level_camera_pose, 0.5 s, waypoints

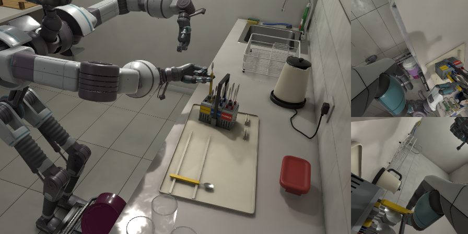R 192 610 1233, 90 -7 -43, 42 -13 90, 1, tips 22 42 153, 25 71 155, 9 56 80. L 73 560 1511, -17 0 -99, -1 -100 0, 29, tips 22 -34 153, 30 -82 155, 6 -83 154. Base. Camera 1699, 4 56 83, 100 -7 0
R548652558590493457542487590001t500500500i500500500m500500500 L518640628483500401499400500029t500500500i500500500m500500500 B500500500

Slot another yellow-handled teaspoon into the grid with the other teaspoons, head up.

R548661558590493458541487590000t501506498i501494498m500500499 Li500501500
